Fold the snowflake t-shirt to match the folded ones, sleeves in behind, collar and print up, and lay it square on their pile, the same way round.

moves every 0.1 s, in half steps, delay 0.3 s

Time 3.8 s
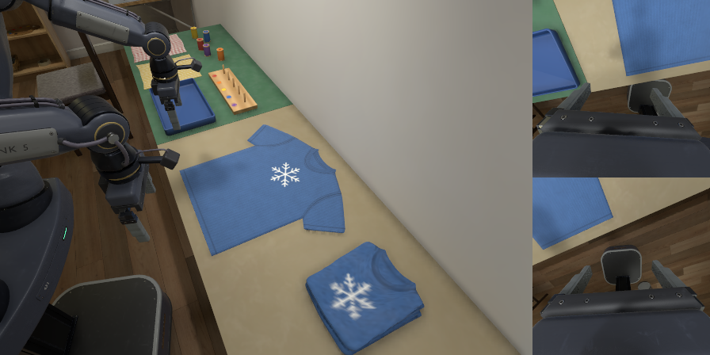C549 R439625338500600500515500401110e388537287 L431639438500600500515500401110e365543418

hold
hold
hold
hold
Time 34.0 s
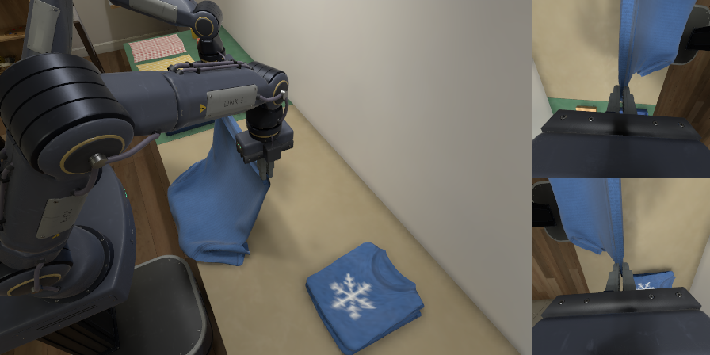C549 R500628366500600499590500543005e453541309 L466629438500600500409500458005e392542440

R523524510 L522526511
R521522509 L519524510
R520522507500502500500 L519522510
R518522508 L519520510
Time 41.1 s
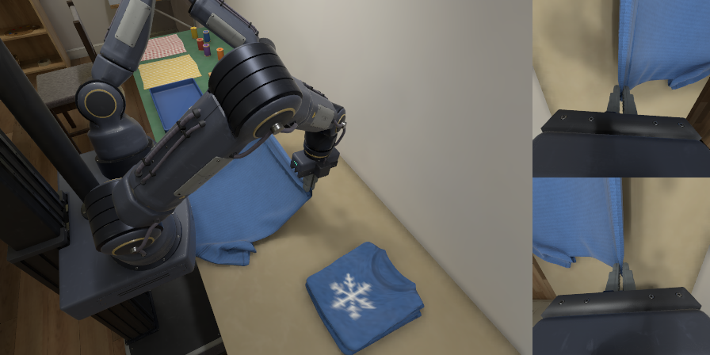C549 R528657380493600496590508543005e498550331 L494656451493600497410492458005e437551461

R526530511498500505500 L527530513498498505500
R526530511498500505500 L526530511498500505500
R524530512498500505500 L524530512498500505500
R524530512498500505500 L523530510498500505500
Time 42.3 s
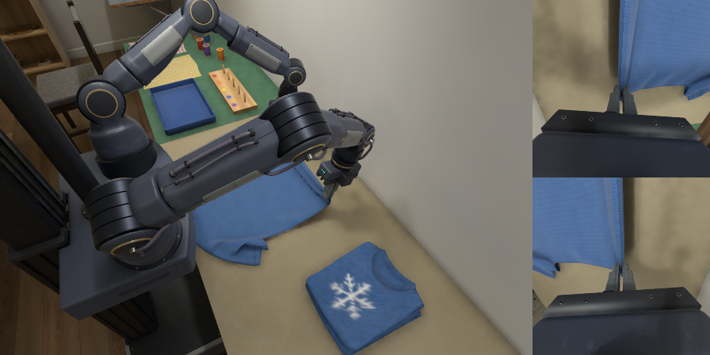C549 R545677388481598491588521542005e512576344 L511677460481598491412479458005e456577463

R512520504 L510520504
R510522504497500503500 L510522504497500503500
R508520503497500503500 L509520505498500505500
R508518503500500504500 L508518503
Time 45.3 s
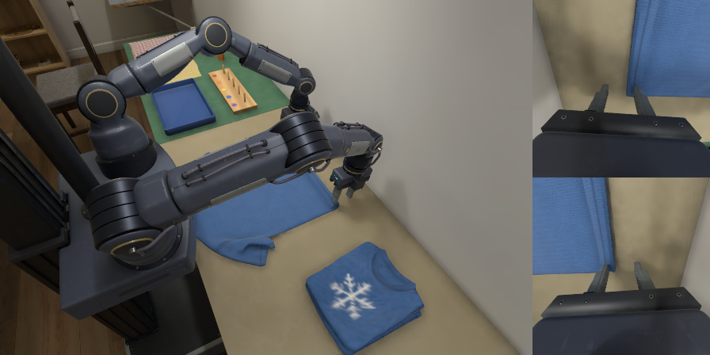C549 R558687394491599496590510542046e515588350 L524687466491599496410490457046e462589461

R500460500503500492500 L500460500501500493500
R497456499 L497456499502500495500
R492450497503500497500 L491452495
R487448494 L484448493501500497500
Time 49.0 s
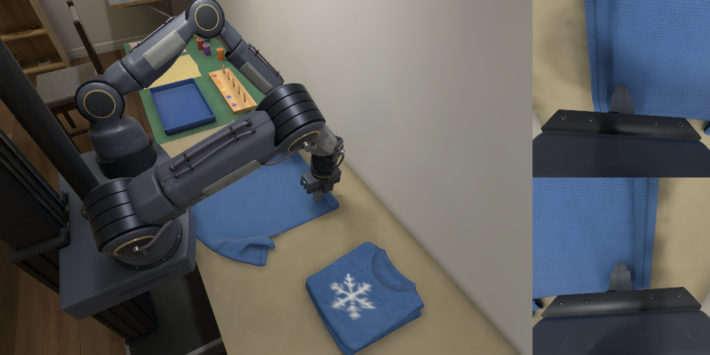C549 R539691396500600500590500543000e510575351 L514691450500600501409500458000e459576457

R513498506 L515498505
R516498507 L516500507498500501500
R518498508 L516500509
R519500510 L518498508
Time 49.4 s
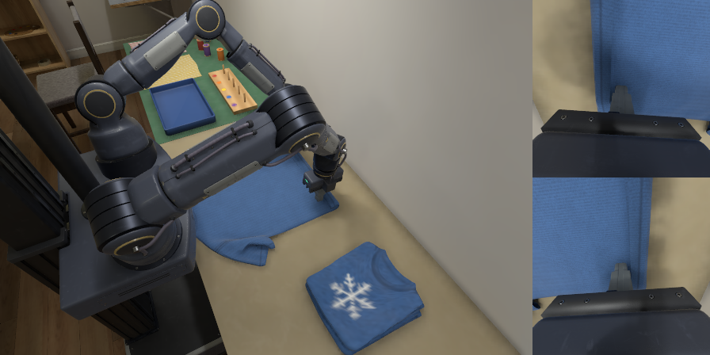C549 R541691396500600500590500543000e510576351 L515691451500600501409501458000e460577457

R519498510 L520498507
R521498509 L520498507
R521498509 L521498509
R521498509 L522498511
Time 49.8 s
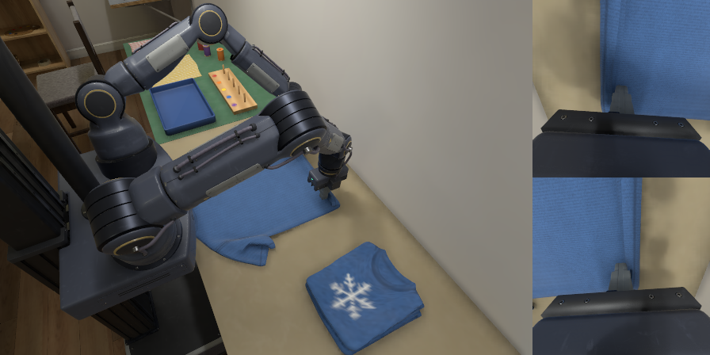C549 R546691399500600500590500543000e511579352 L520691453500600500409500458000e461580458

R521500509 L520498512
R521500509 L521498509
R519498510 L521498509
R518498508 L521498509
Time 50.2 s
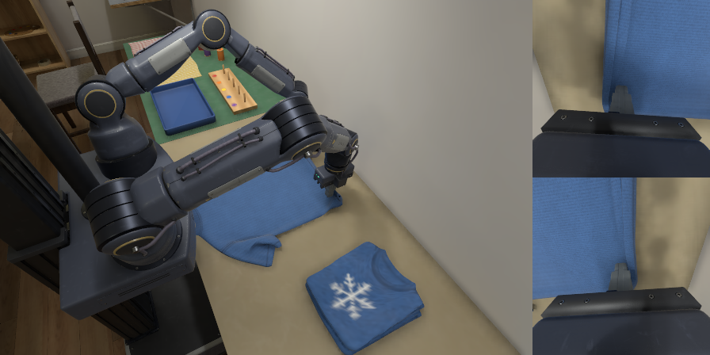C549 R550691401500600500590500543000e512582353 L525691455500600500409500457000e462583457

R518498508 L518498508
R517498506 L516500507
R516500507 L516498507
R513498506 L513498506
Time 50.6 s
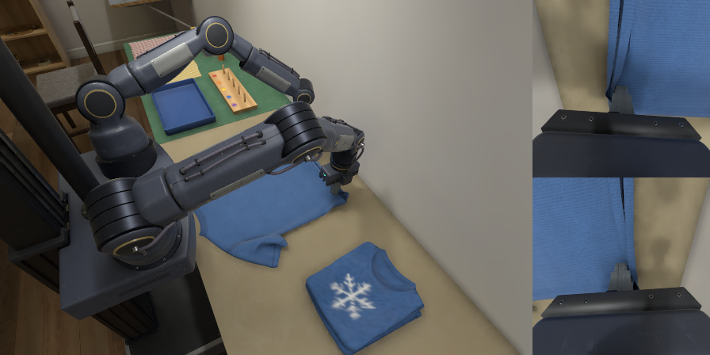C549 R555691403500600500590500543000e513586355 L529691458500600500409500458000e464587457

R510498504 L510498504
R505498502
R501498502502500499500
hold
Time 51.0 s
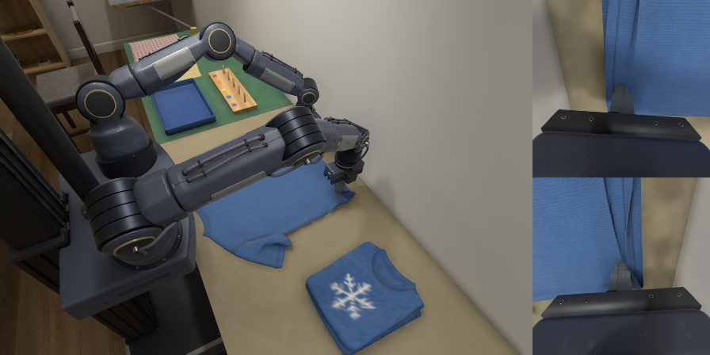C549 R558691404500600500590500543000e513590356 L532691459500600500409500458000e465591456

hold
hold
R500488494500500500540 L497488503500500500540
R503476490500500500540 L495474509500498500540
R502464488500500500540 L493464509500498500540
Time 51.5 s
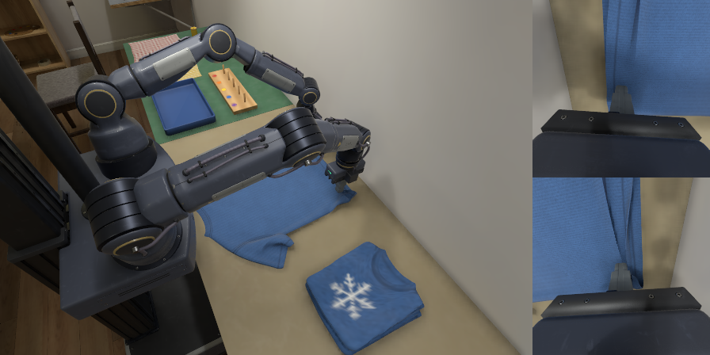C549 R559691405500600500590500543000e513590356 L533691459500600500409500458000e466591456

R500462489500500500540 L492462507500500500540
R499456492500502500537 L493458505500500500529
R493454494 L494452500
R490452496 L490450496
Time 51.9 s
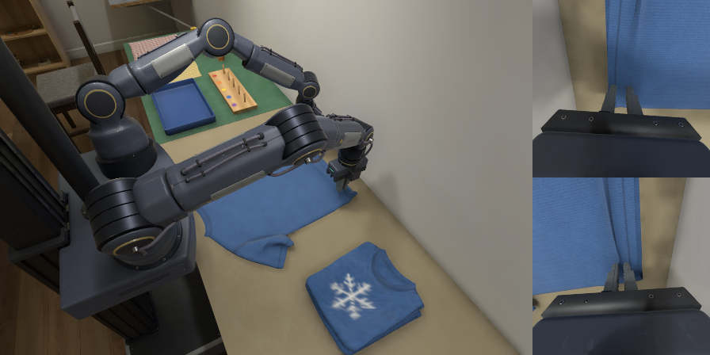C549 R559687403500600500590500543008e513587354 L532687461500600500410500457017e464588457

R484450493 L486450493
R482450492 L482452492
R479452491 L479454491
R477458490 L477458490
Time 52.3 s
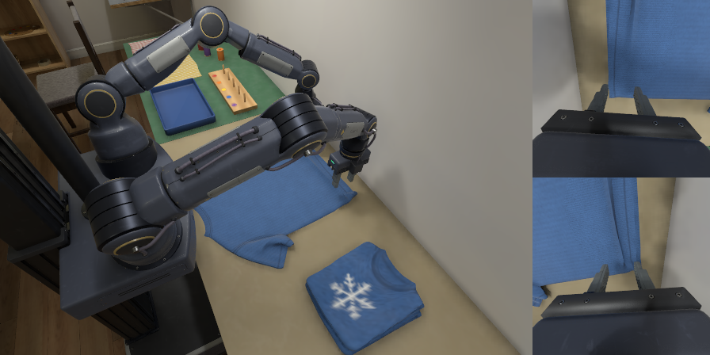C549 R559676402500600500591500542045e512580352 L531676461500600500410500457046e462581457

R474462489 L476460488
R477466490 L477466490
R481472490 L481472490
R489484494 L489484494
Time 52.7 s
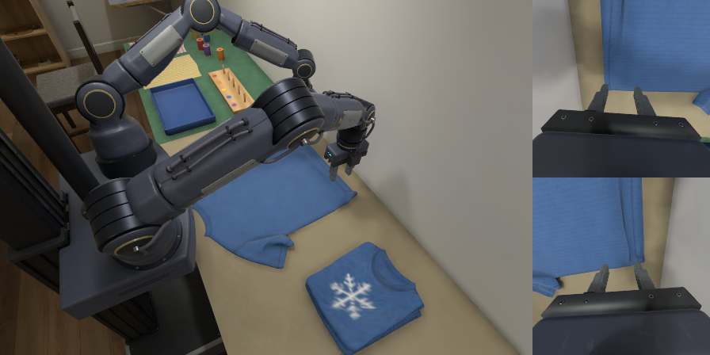C549 R554667400500600500591500542045e509571349 L527667459500600500410500457046e457573457

hold
hold
hold
hold
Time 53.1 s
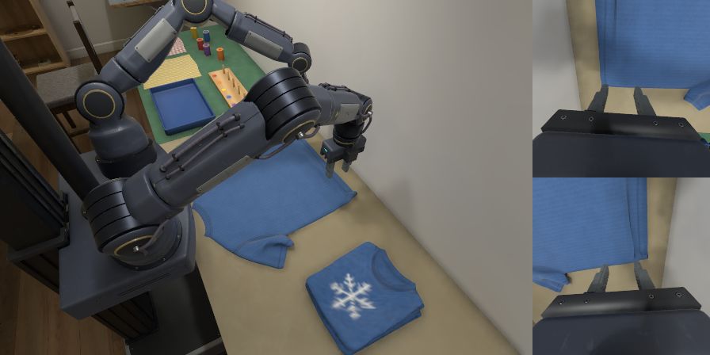C549 R551662399500600500591500542045e506566346 L524662457500600500410500457046e454567457

B499498504
L497498499 B498493512
B496488522
B494483530
B492478538
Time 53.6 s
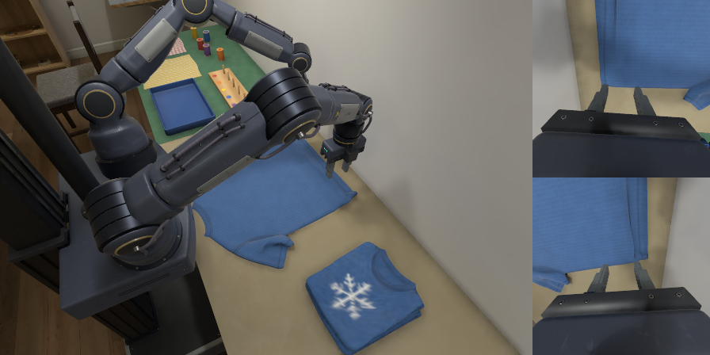C549 R551663399500600500591500543045e507566346 L523663458500600500410500456046e454567457

B490473546
B489469554
B489465560
B488461568
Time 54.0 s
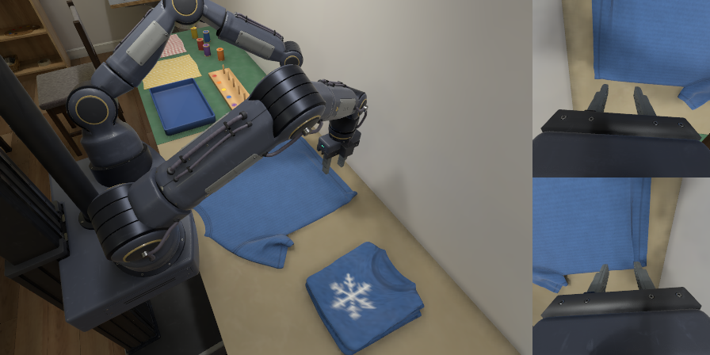C549 R549662403500600500587500549045e509566348 L517663460500600500413500450046e447567454

B487459572
B486455577
B485454580
B485453581
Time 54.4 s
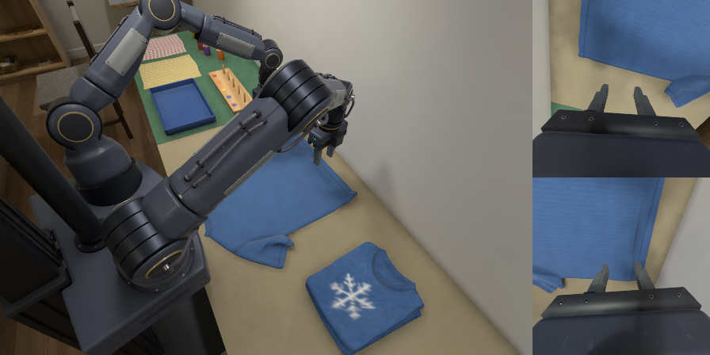C549 R542662414500600500577500564045e512566352 L500662464500600500424500435046e433567446

B485452583
B486451585
B486452583
B485451584
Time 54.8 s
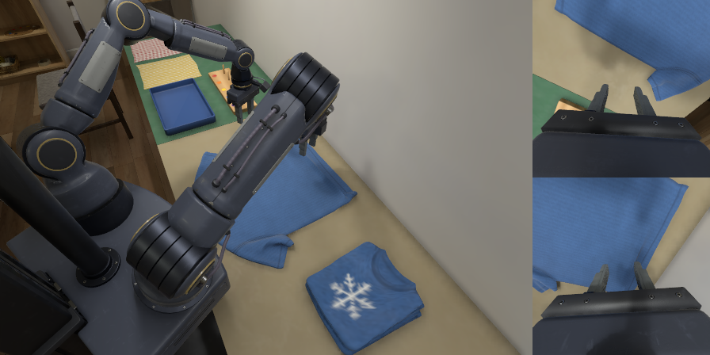C549 R530662425500600500560500580045e516566358 L478662464500600500441500419046e417567431

B485454579
B486456576
B487458573
B488461568
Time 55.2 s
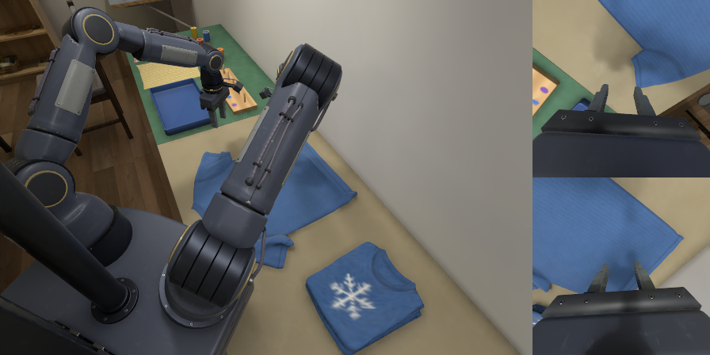C549 R517663434500600500541500591045e518566366 L458663460500600500460500408046e404567412

B489464562
B489468555
B491474546
B492478539
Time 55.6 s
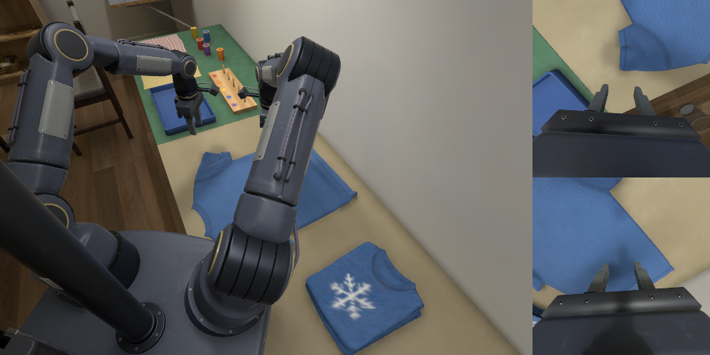C549 R503663439500600500520500598045e519566372 L439662451500600500481500402046e398567393

B494482531
B495487523
B497493513
hold
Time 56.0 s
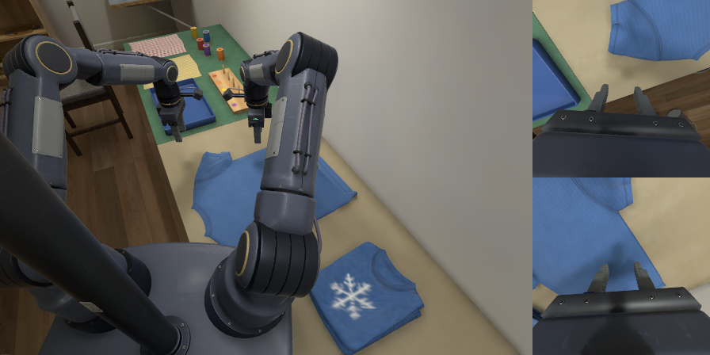C549 R492662440500600500503500600045e518566377 L427662442500600500498500400046e395567380

hold
hold
hold
R504500500500508500486 L503500497500500500486
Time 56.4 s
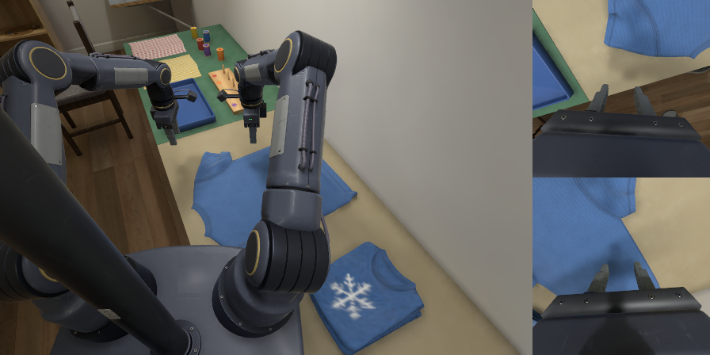C549 R489663440500600500499500600045e518566378 L423662439500600500503500400046e395567376

R508502503502516499500 L504502499
R510504504503520501500 L506502500500502500500
R510502504503520501500 L506502500
R513502506503522501500 L508504499
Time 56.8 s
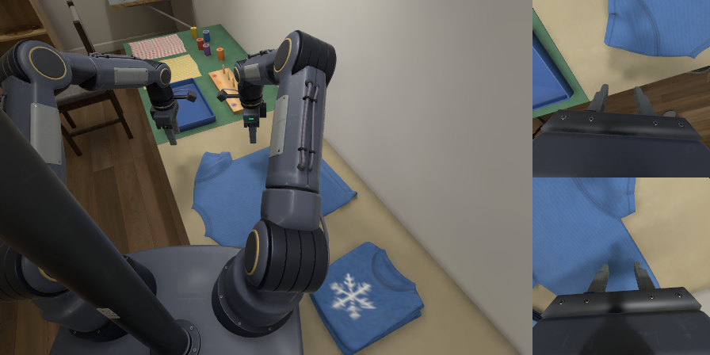C549 R489663441500600500501500600045e518566378 L423663439500600500503500400046e395567376

R512502508503524501500 L506504500
R514504507503526501500 L506504500500502500500
R514504507503526501500 L506504500
R516504509504528499500 L508504499502502499500
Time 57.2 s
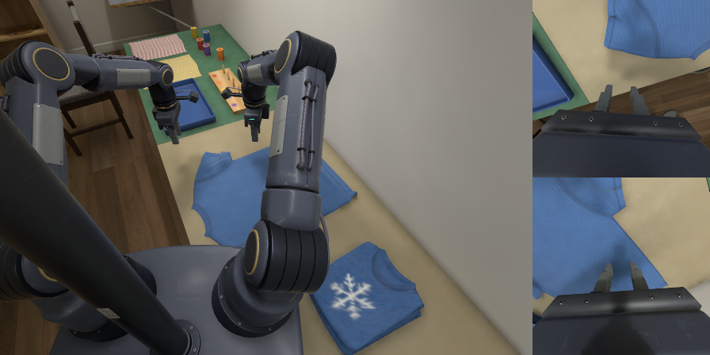C549 R491664442499600502516498599031e518566378 L425663439500600499502499400032e396568376

R516504509504530499500 L508504499
R514504509503532501500 L508504499500502500500
R516506509503532501500 L509504501
R516506509504532500500 L511506500500502500500
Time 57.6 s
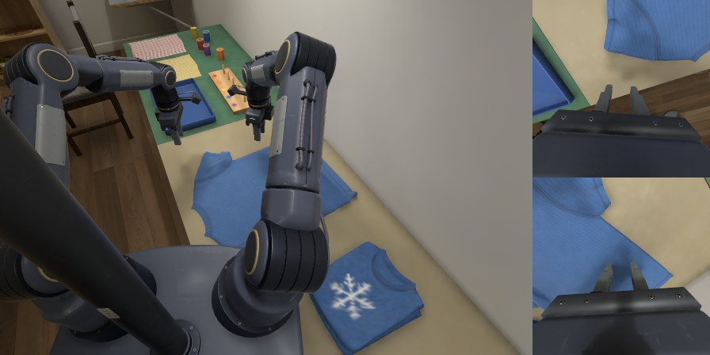C549 R494665444500600504535497594031e518566378 L426665440500600500500500400032e397569377

R517506510504534500500 L511506500
R517504510504534500500 L509506501500502500500
R519506510504536500500 L509504501500504500500
R519506510504536500500 L510506498
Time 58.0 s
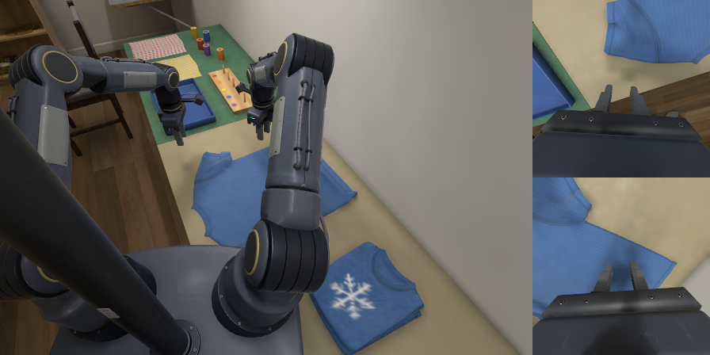C549 R497666447500600506556495583031e517567379 L428666440500600500499500400032e398570378

R520506512503538501500 L511506500
R520506512503536501500 L511506500500502500500
R522506511504538500500 L511506500
R520506512504538500500 L511506500502502499500
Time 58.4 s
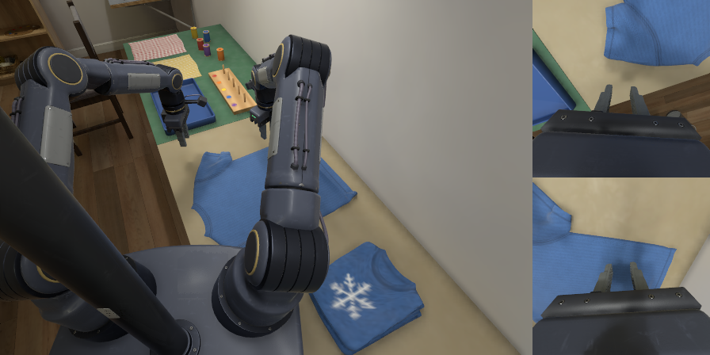C549 R501668449502600509576493565031e517568379 L430668441500600499497499400032e400571379

R520506512504538500500 L511506500503502501500
R520506512504538500500 L511506500501502502500
R520506512504538500500 L511506500500502500500
R520506512504540500500 L511506500500504500500
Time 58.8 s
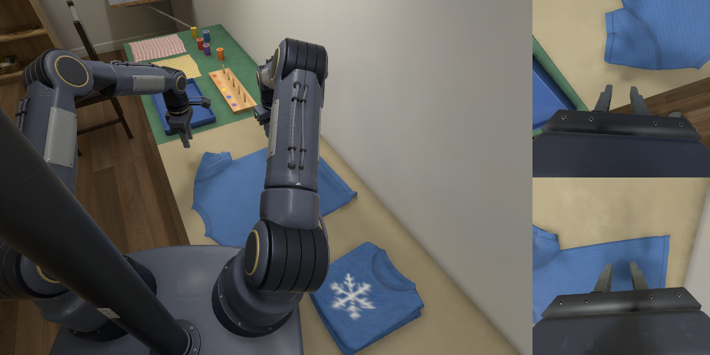C549 R506669452503599510591492542031e516570380 L433669441500600500496500400032e401573379

R522506511504540500500 L511506500
R521506509505538502500 L511506500500502500500
R521506509505538502500 L511508500
R522506511504538500500 L511506500500502500500
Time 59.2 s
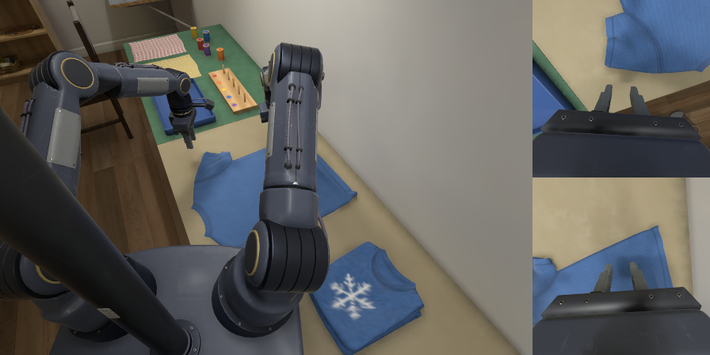C549 R510671455506599512599492514031e514572381 L435671442500600500494500400032e403575380

R520506512504536500500 L511506500
R519506510504536500500 L508506499500502500500
R519506510503536501500 L508506499502504499500
R518506508503536501500 L509504501
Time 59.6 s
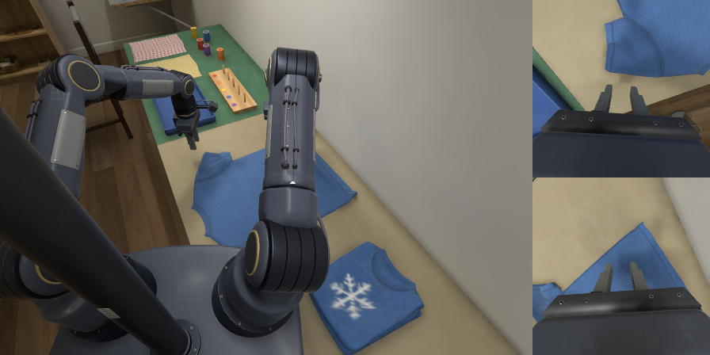C549 R514673458509599513599493486031e513574383 L438673442500600500493500400032e405576381

R518504508504534500500 L511506500500502500500
R518504508504532500500 L511506500
R516506509503532501500 L508504499500502500500
R516506509502532499500 L508504499
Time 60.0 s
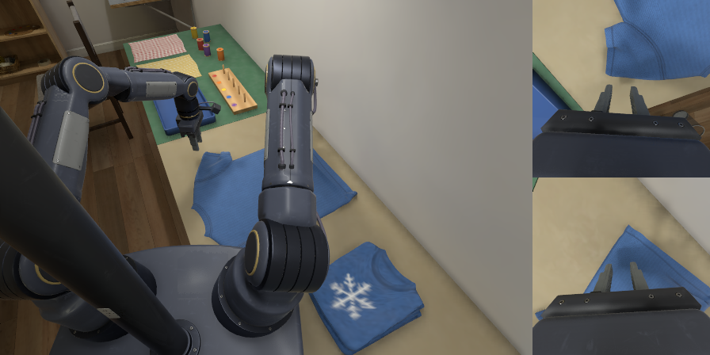C549 R518674461511599513591495460031e512578384 L440674443500600500491500400032e406578382

R516504507504530499500 L508504499500502500500
R516504507504528500500 L508504499
R516504507504528500500 L506504500502502499500
R513504506503526501500 L506504500
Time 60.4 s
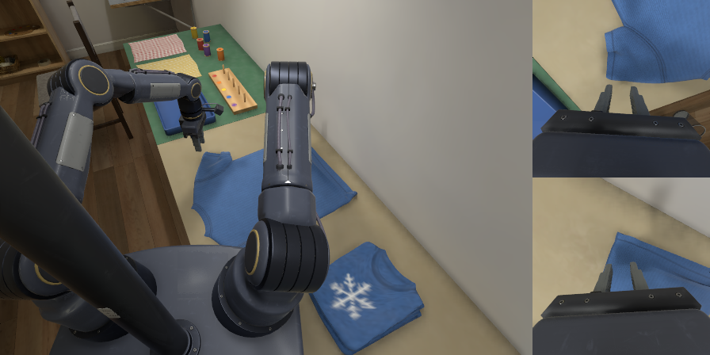C549 R522676463513598512581496441031e511582386 L441675443500600500490500401032e408579382

R511502506503524501500 L506504500500502500500
R512502504503522501500 L506504500
R512502504502522499500 L506504498
R510502504502520499500 L504502499
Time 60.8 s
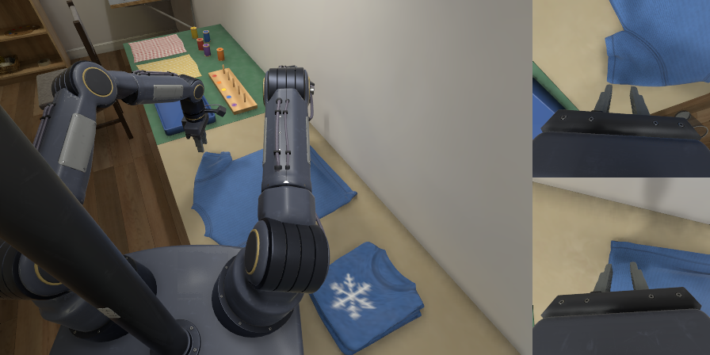C549 R525677465516598511565498424031e511586387 L443677443500600500488500401032e409581383

R508502503503518501500 L504502500500502500500
hold
R501498497502504499500
hold
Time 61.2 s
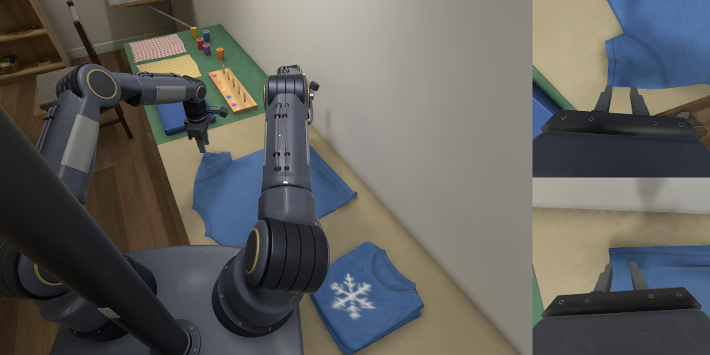C549 R528678466517598510552499415031e511590388 L445678444500600500488500401032e410582383

R499498498
hold
hold
R499510498498500501500 L497512499
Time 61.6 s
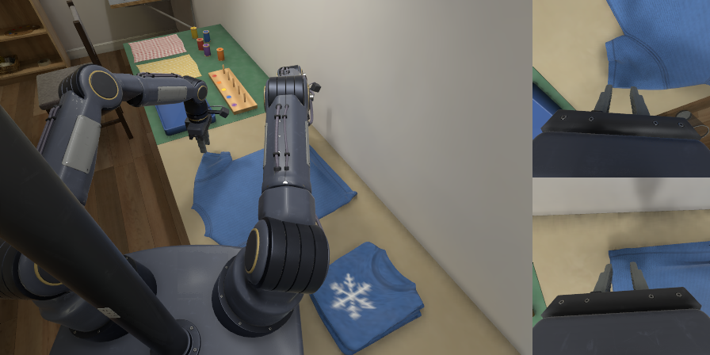C549 R528678467517598510548500412031e511591388 L445678444500600500487500401032e411583383

R500524500 L498526501
R501536502499500503500 L496536501
R501536504 L497538503
R501534502 L496538501501498497500
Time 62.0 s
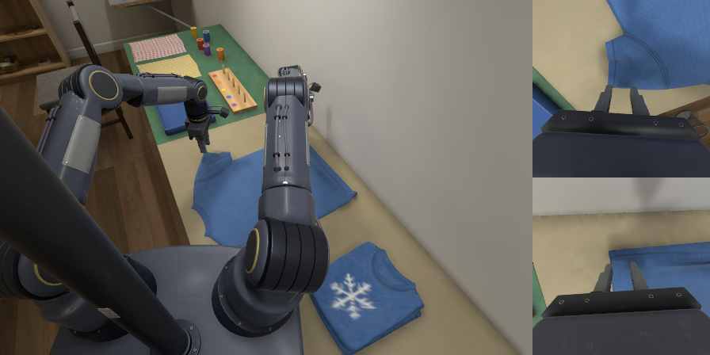C549 R529679467517598509548500412031e512592388 L445679444500600500487500401032e411583384

R501530502498498501500 L498532501
R500516500 L500516500
hold
hold
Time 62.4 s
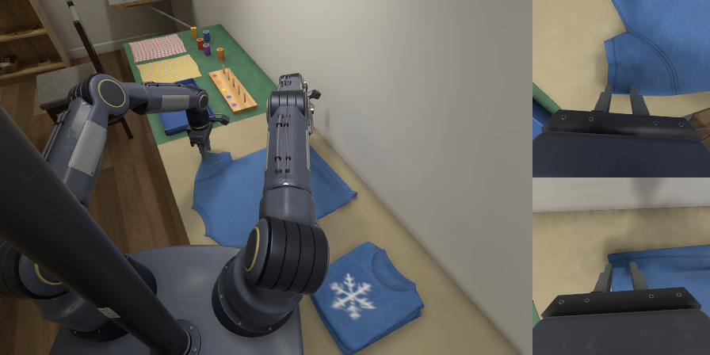C549 R529686468516598509548500412031e513601389 L445686445500600500487500401032e411589385

hold
hold
hold
R499496496
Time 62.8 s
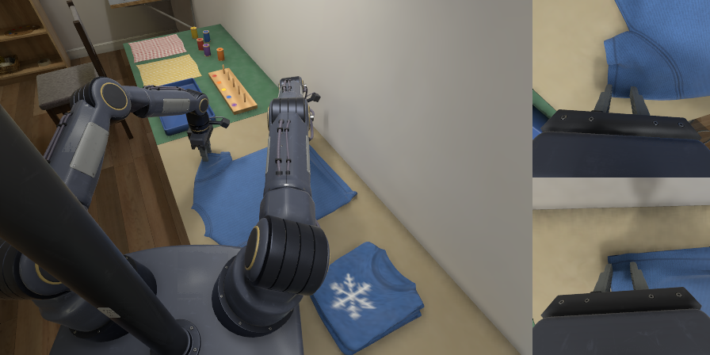C549 R529689468516598508548499413031e513605390 L445690445501600500488500401032e412591385

R498496494
hold
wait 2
L499500498
R500502496 L499502498
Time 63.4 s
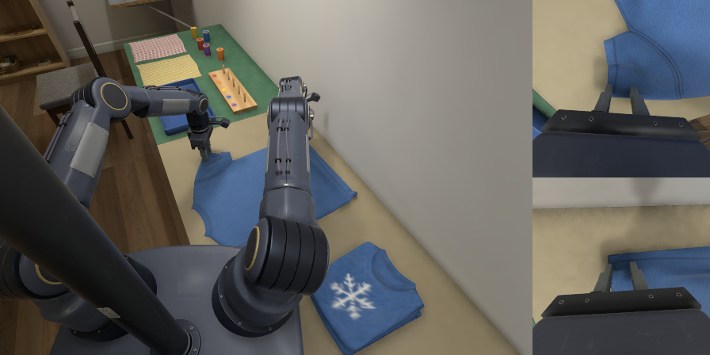C549 R529689468516598508548499413031e513605390 L445690445501600500488500401032e412591385

R501504497 L499504496
R501506497 L497506497
R499504496 L497506499
R499504496 L499506498
R500504496 L499504498
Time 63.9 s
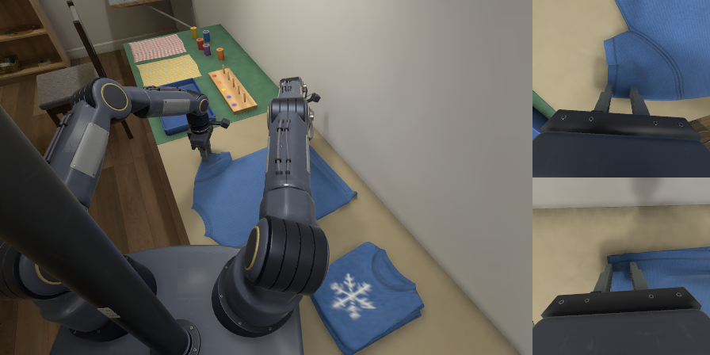C549 R529690468516598508548499413031e513606390 L445690445501600500488500401032e412591386

R501506497 L499504498
R501506497 L499506498
hold
hold
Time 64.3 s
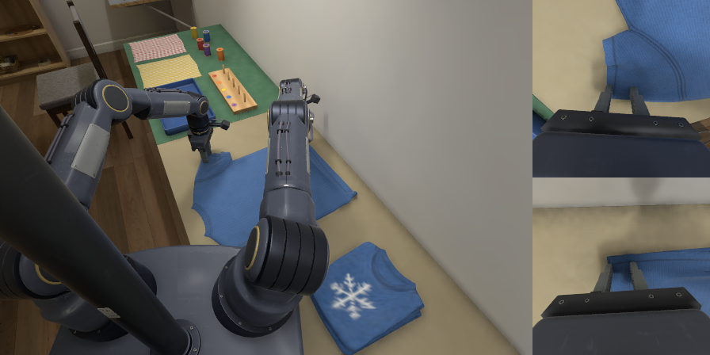C549 R529691468516598508548499413031e513607390 L445692445501600500488500401032e412592386

hold
hold
hold
hold
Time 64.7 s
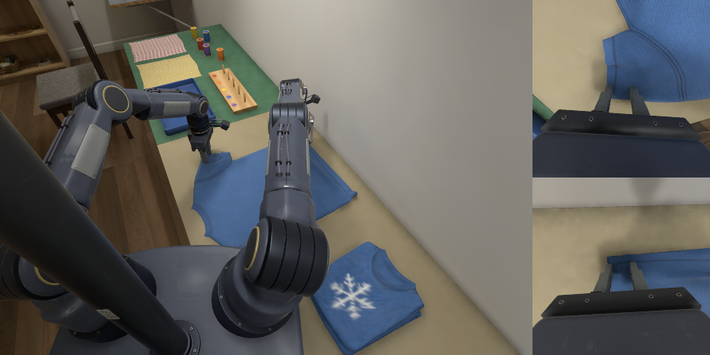C549 R529691469516598508549499413031e513608390 L445692445501600500488500401032e412592386

hold
R501506493500500500490 L500504494500500500490
R504506488 L498504490
R506506487 L497506488
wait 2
L499504496498500501497
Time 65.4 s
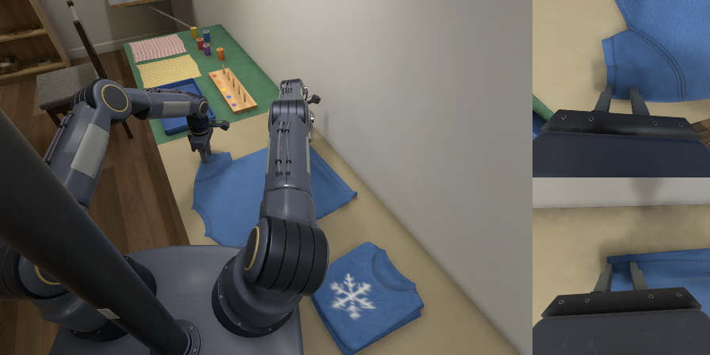C549 R529691468516598508549500413031e513607390 L445692445501600501488501401032e412592386

hold
hold
hold
R501506493500500500491 L500506494500502500493
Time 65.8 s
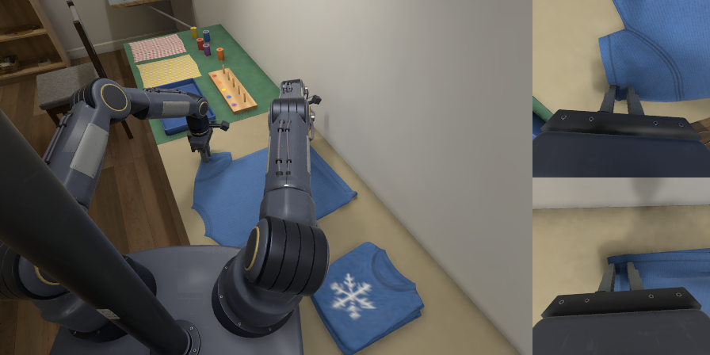C549 R530691468516598508549500413021e514605390 L444692444501600500488500401020e411591386

R504506488 L498506490
R504506488 L497506488
hold
hold
hold
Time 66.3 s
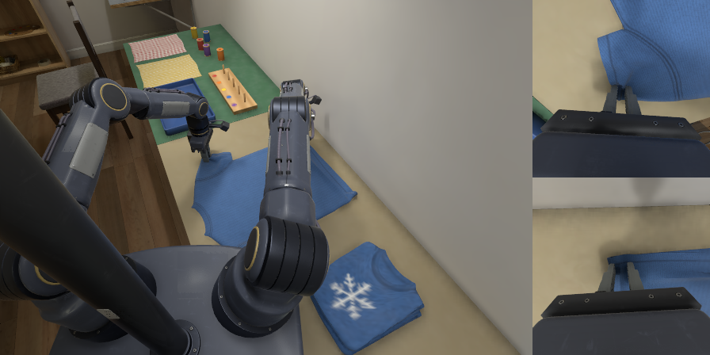C549 R530691467515598509549500413021e514604390 L444692444501600501487501401013e411591386

hold
hold
hold
hold
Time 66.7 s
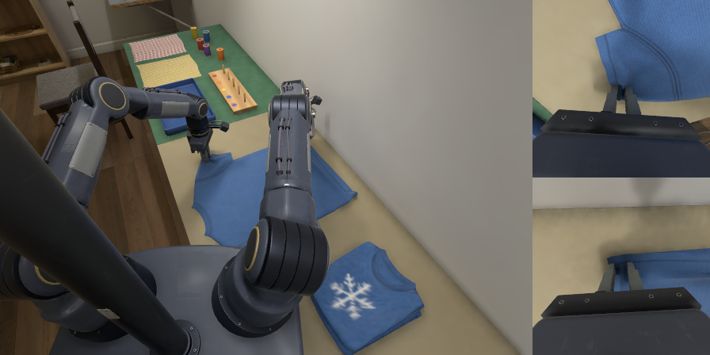C549 R531691467516598509549500413017e514603390 L444692443501600501487501401013e411590385

R501506493500500500493 L499506492498500501493
R502506488500500500493 L497506488498500501493
R502506488 L497506488498500501493
hold
hold
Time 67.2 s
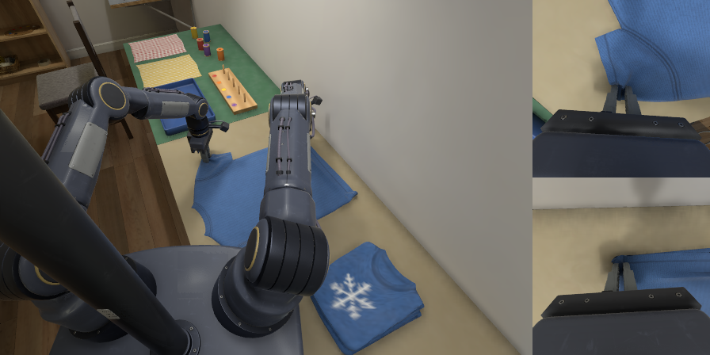C549 R531691466516598509549500413005e514603390 L444692443501600501487501401013e411590385

hold
L498506494500500500490
hold
hold
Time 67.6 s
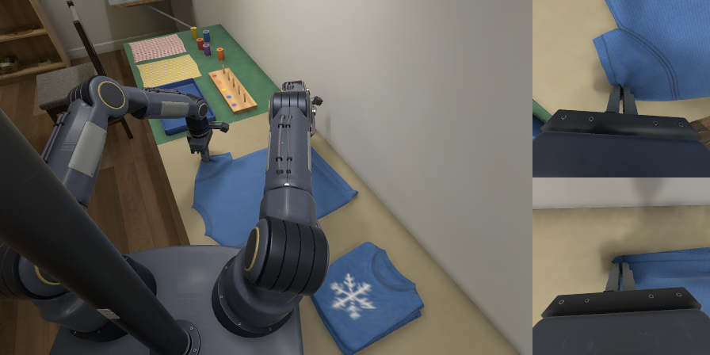C549 R531691466515598509549500413004e514601389 L444692442501600501487501401006e411590385

R501504493 L498504494498498501500
R501502493500502500500 L499498492498496501500
R501500493503502501500 L501490491500494500500
R501496493503500503500 L501482491502492499500
R501492493503500503500 L503478490504490499500
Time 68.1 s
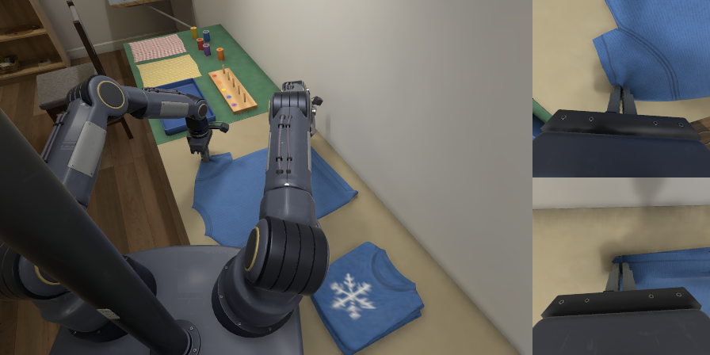C549 R531691466515598509549500413004e514601389 L444692442501600501487501401004e411589385

R501490493504500500500 L504476490504490499500
R500488494505500502500 L504476490502490499500
R501488493505500502500 L504474488502488499500
R501488493505500502500 L507474484504488499500
